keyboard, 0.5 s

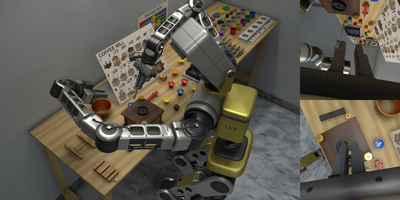R -52 897 1010, -34 90 -26, -61 0 79, 7. L -201 870 927, 67 56 48, -58 0 81, 17. Base. Camera 1140, 0 70 71, 100 0 0

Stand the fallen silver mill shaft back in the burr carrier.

R> d24 f44 s17 i14 q2 l17 x7 L> a23 r27 s72 k21 j29
